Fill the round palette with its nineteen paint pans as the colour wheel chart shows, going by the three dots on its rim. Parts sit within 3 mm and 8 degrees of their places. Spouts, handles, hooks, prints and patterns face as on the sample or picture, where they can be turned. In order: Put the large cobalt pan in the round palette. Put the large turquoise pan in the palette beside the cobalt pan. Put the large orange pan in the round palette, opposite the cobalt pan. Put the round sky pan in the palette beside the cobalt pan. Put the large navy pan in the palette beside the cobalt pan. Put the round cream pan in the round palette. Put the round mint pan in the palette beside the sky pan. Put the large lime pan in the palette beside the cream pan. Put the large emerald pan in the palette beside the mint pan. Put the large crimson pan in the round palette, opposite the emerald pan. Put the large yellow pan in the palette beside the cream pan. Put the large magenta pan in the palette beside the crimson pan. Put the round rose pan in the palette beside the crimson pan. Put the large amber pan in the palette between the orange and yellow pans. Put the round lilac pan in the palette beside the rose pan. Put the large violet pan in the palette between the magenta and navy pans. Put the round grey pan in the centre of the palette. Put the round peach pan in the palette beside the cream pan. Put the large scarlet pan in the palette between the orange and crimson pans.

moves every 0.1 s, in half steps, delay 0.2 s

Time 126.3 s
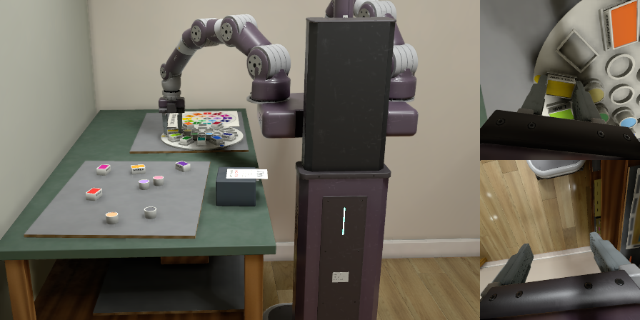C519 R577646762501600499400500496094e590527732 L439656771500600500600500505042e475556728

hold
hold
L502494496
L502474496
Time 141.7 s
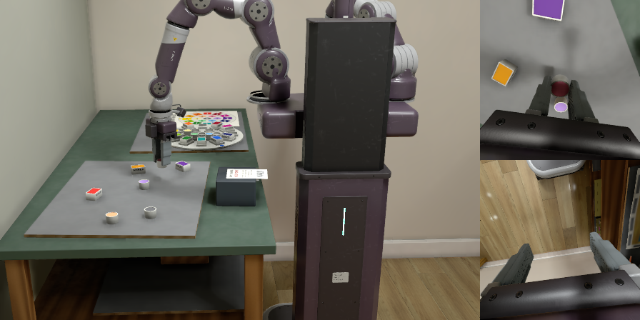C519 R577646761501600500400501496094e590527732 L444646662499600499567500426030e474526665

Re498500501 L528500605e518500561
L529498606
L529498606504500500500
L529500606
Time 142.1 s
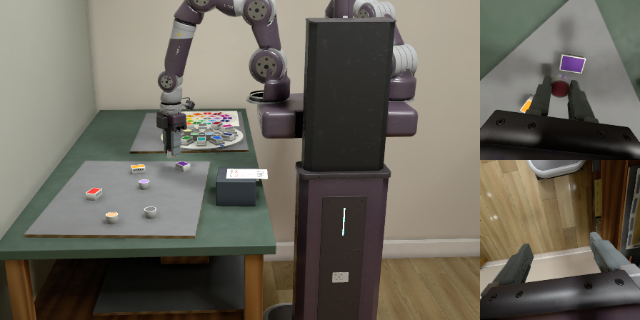C519 R577646762501600499400501496094e590527732 L449646685499600498567499426030e477525679

L528500605
L528498605
L528498605
L528498602
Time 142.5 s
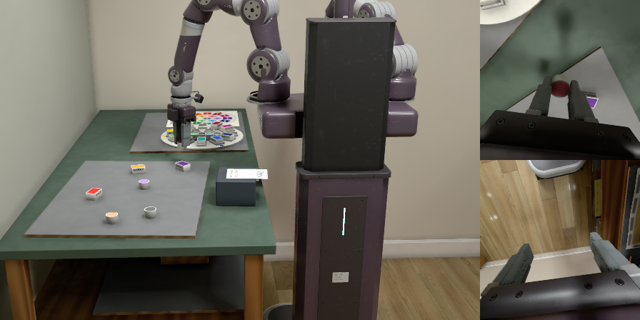C519 R577646762501600499400501496094e590527732 L455646708499600499567500426030e481525693

L528498605
L528498605503500498500
L528498605
L528498605
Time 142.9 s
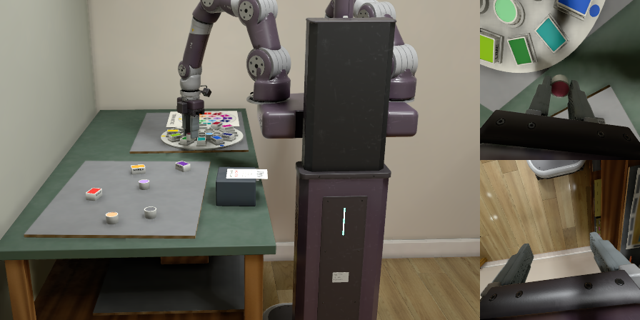C519 R577646762501600499400501496094e590527732 L460646731499600499567499426030e485527706

L527498603
L528498605
L528498605
L527498603
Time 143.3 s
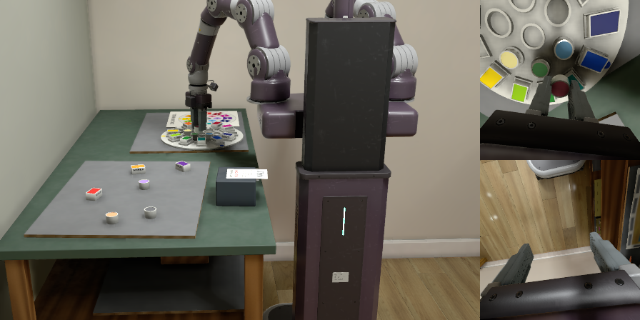C519 R577646762501600499400501496094e590527732 L466646754500600499567499426030e489532719

L527498596
L524500583
L516512562
L512524539
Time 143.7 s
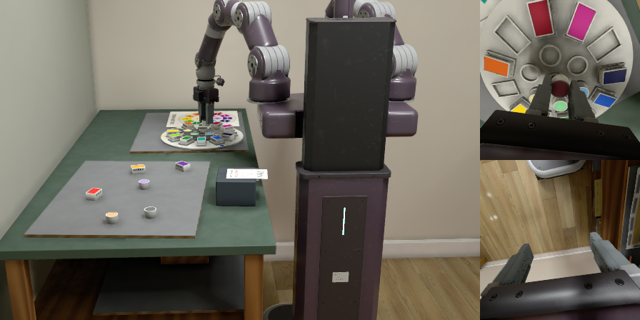C519 R577646762501600499400501496094e590527732 L471646776500600499567499426030e493540730

L507524519
L504518507
L503508501
hold
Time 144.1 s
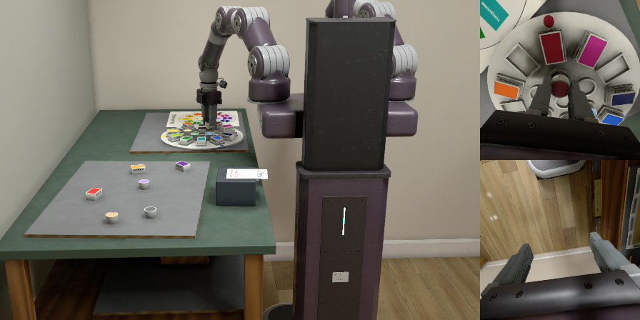C519 R577646762501600499400501496094e590527732 L473651784500600500567500426030e495547736

hold
L502502499
L500506500
L499506498
L500506496
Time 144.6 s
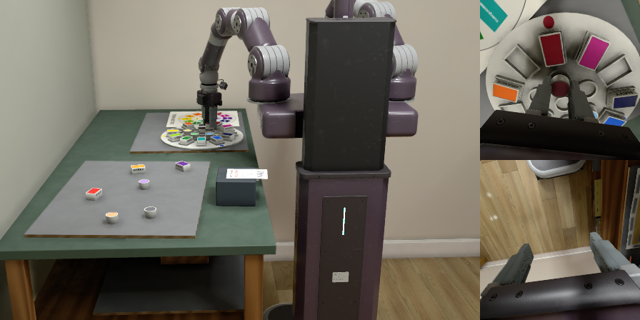C519 R577646762501600499400501496094e590527732 L473652784500600500567500426030e495549736

L502510496
L503512498
hold
L502500499
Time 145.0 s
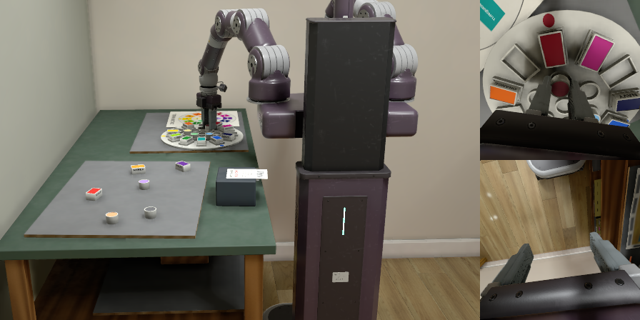C519 R577646762501600499400501496094e590527732 L473655784500600500567500426030e494550737

hold
hold
L502498499
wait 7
L502498499500500500510
L502498499500500500508
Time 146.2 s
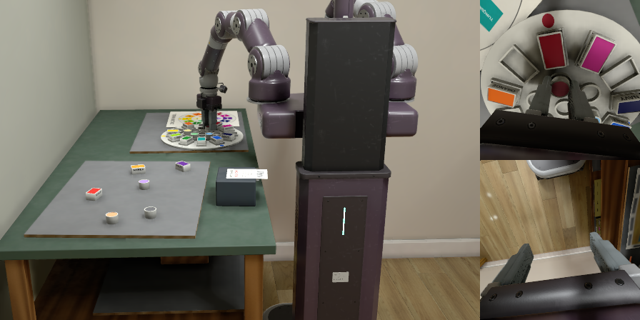C519 R577646762501600499400501496094e590527732 L473655784500600500567500426030e494551737

hold
hold
L502492496
L502476496
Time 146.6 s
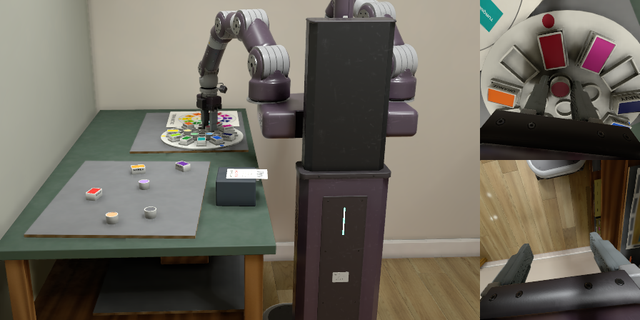C519 R577646762501600499400501496094e590527732 L473656784500600500567500426038e494551737

L499464491500502500500
L488462468500504500500
L475468443499506503505
L462480418498510504500
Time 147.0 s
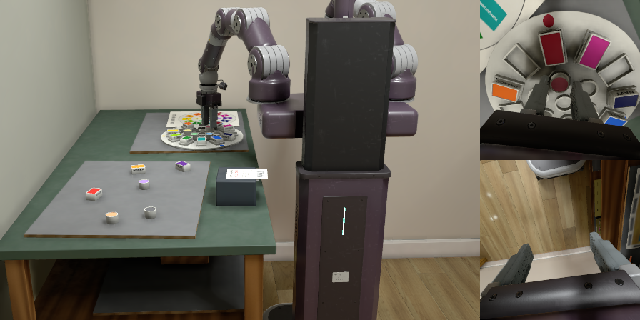C519 R577646762501600499400501496094e590527732 L472650783500600500566500425038e494545734

L454490404497512502500
L454496399497512502500
L453498398498512504500
L452498396498512504500
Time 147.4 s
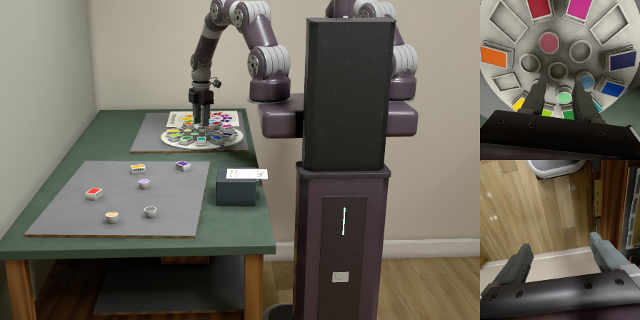C519 R577646762501600499400500496094e590527732 L464647767499600499561500421043e490538726

L453498398495512503500
L452500396495512503500
L452500396496512505500
L453498398496512505500
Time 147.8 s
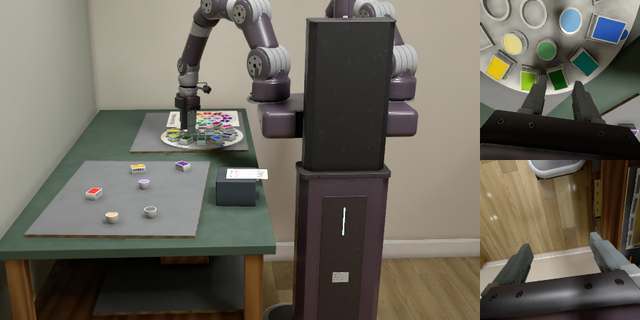C519 R577646762500600499400500496094e590527732 L454647745497600498554501416043e484533715

L452498396498512504500
L452498396498512504500
L452498396496512505500
L451498399496512505500
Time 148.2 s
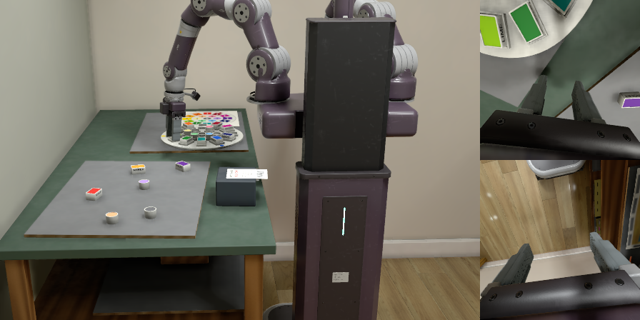C519 R577646762500600499400500496094e590527732 L443647722494600498545501411043e477530703

L453498398496512505500
L451498394496512505500
L452498396498512504500
L454502404498510504500
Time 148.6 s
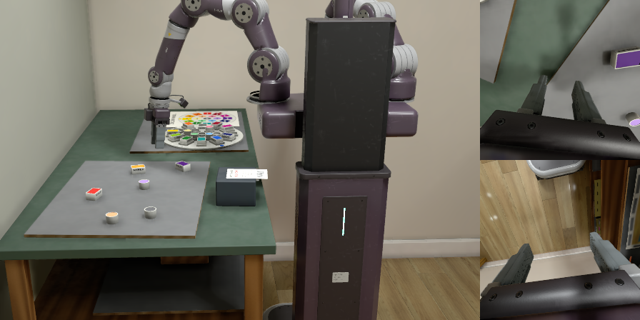C519 R577646762500600499400500496094e590527732 L433647700491600497537501407043e471529690

L460508417496510505500
L475518447
L488522477
L498514492
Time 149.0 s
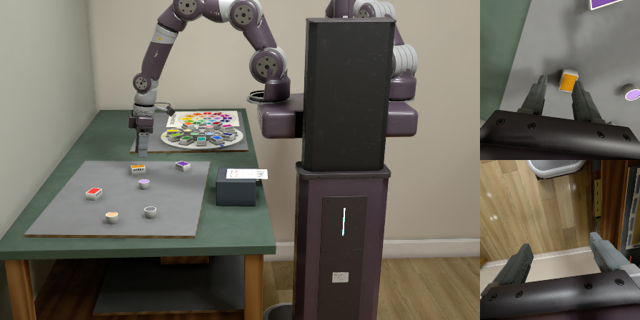C519 R577646762500600499400500496094e590527732 L423648680489599497529500404043e466531678

hold
hold
L501500497
L502508496500502500500
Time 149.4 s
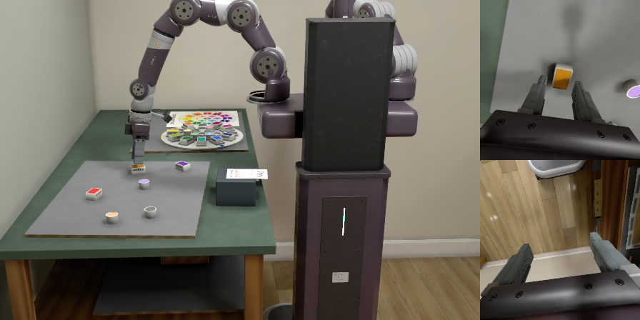C519 R577646762501600499400501496094e590527732 L421651677489599496528500404043e464534677

L504518495500504500500
L502522496
L502520496
L502514499501500502500
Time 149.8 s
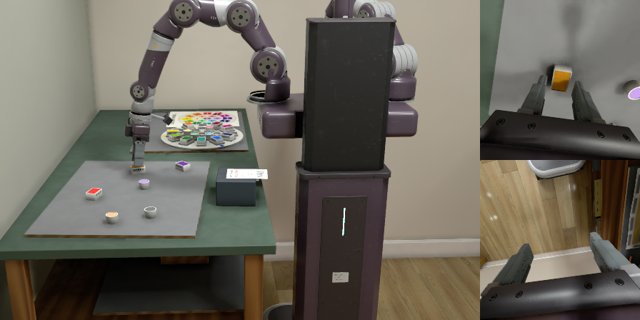C519 R577646762501600499400501496094e590527732 L422654677489599496527500404043e463536676

L502508499
hold
hold
L502496499500500500482
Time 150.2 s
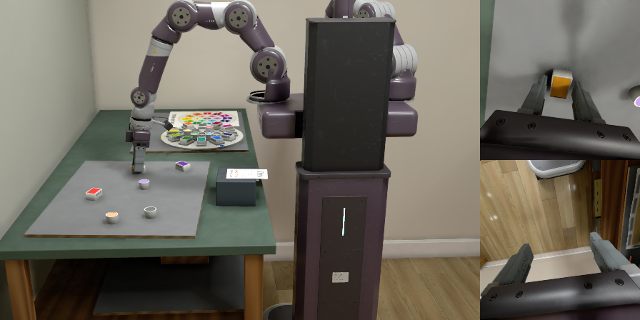C519 R577646762501600499400501496094e590527732 L422658677488599497526500404043e462539676

hold
L502498499
hold
L502496499500500500495
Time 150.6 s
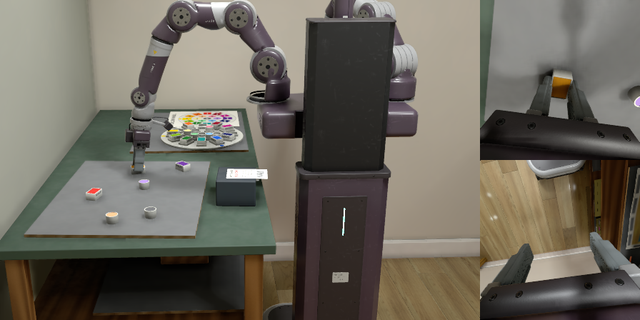C519 R577646762501600499400501496094e590527732 L422658677488599497526500404029e462538676

L502486499
L503472501
L507454519500504500500
L510444543500510500500
L516458570500514500500
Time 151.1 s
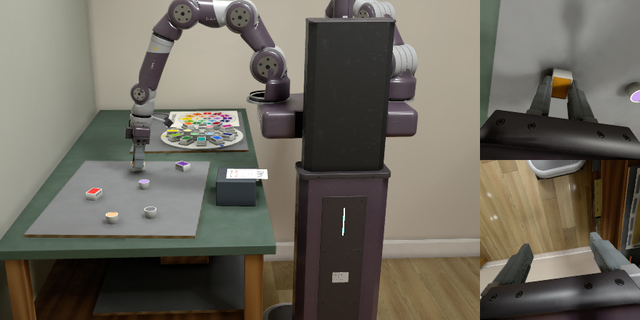C519 R577646762501600499400501496094e590527732 L422653677488599497526500403028e463536676

L519478591502518499500
L520490600502520499500
L521496602502520499500
L521498602502520499500
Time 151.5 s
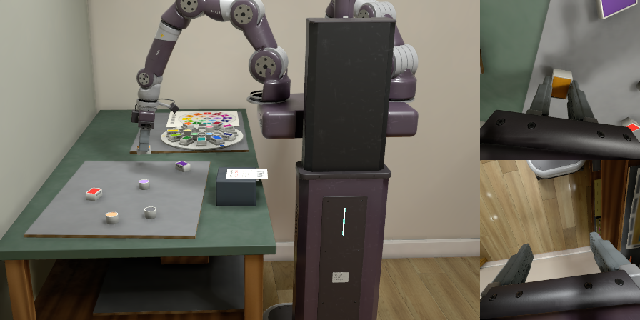C519 R577646762501600499400501496094e590527732 L425646694488599498514499401028e468530684

L521498602502522499500
L521498602503522501500
L524500602503520501500
L522498603503520501500
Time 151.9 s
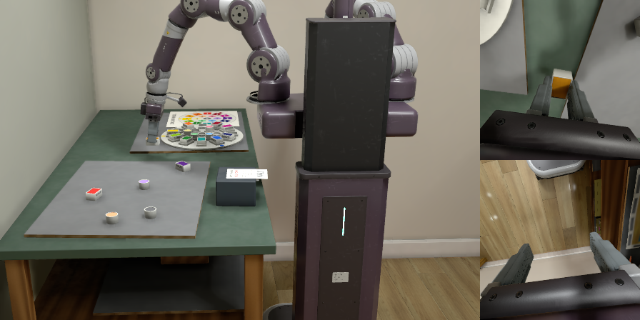C519 R577646762501600499400501496094e590527732 L429646717488599499499499400028e471531697

L521498602502520499500
L521498602502522499500
L522498603502522499500
L521498602503520501500
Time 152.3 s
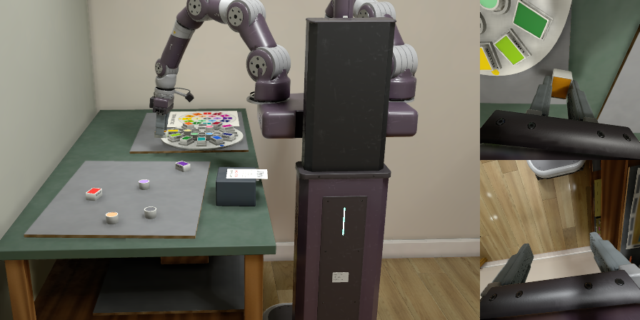C519 R577646762501600499400501496094e590527732 L433646740488599501483499401028e475534709

L523498601503520501500
L524496602501520502500
L523498601500520500500
L519498591502520499500
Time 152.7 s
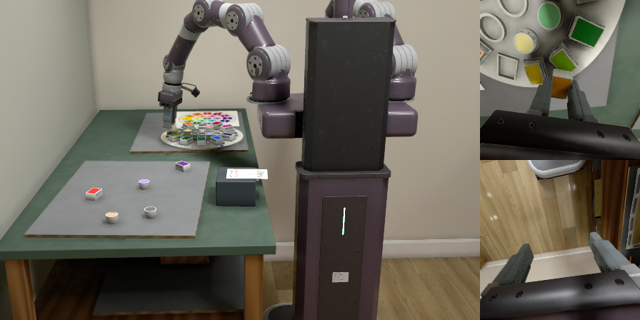C519 R577646762501600499400501496094e590527732 L438646762488599503468499405028e478540721

L518500580503518501500
L512512558503512501500
L508524537503508501500
L506524518
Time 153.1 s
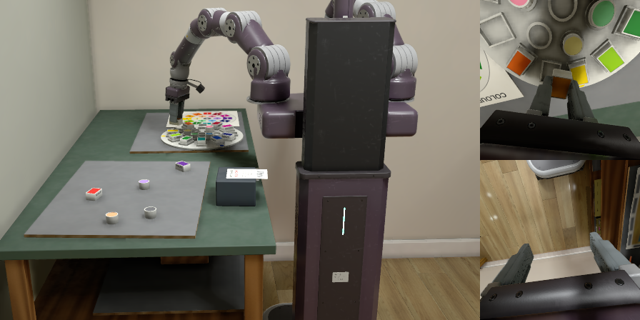C519 R577646762501600499400501496094e590527732 L441646781489599505456499410028e481548731

L502518503
hold
hold
hold
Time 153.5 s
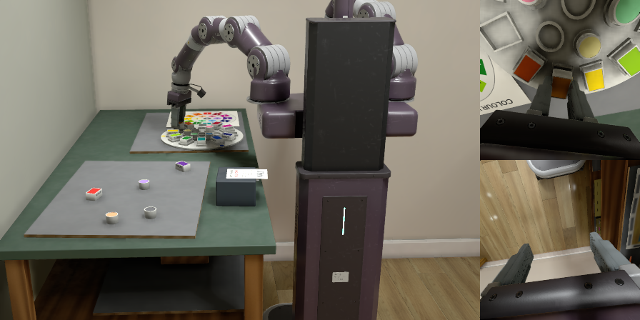C519 R577646762501600499400501496094e590527732 L442652785489599506454500411028e481555734

L502498499
hold
hold
L503500498
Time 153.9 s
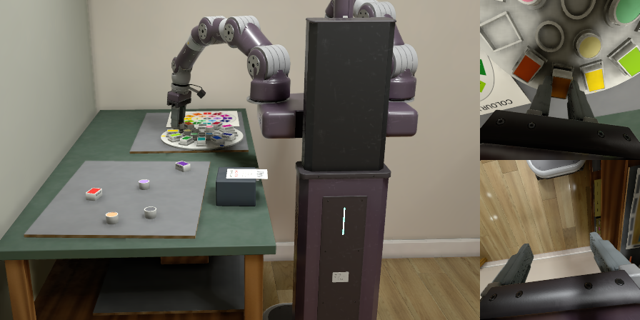C519 R577646762501600499400501496094e590527732 L442652785489599506454500411028e481555734

L503506498
L501508497
L499506498
L502508499
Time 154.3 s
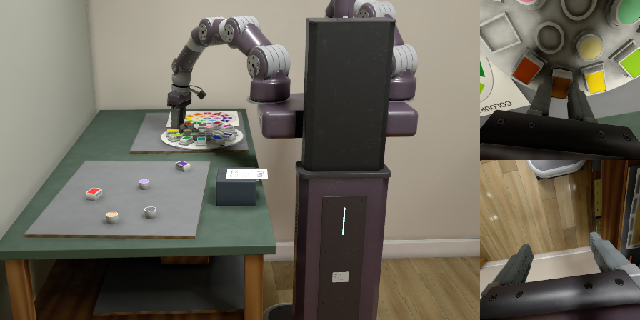C519 R577646762501600499400501496094e590527732 L442653785489599506454500411028e481556734

L502510499
L502506499
hold
hold
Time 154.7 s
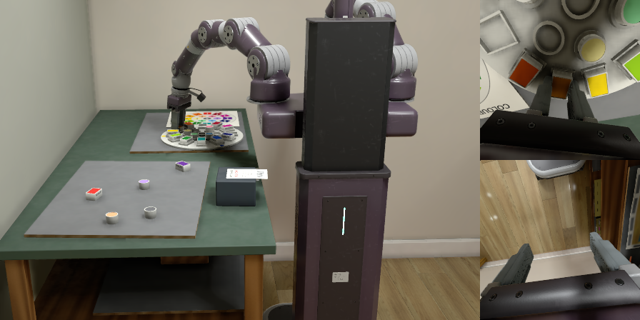C519 R577646762501600499400501496094e590527732 L442655785489599506454500411028e481558734

L502502496499500498510
L502502496499500498508
hold
hold
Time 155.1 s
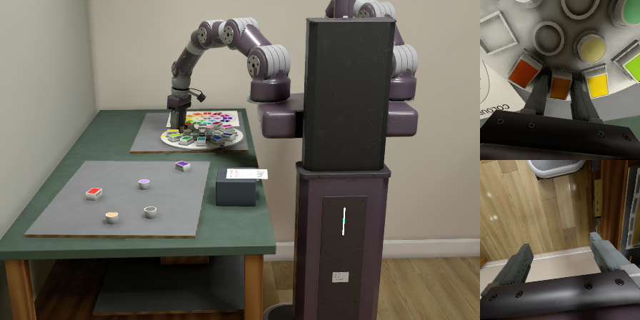C519 R577646762501600499400501496094e590527732 L442656785489599506454500411038e481558734

L503492498
L503472498
L502454492
L498456466500502500500
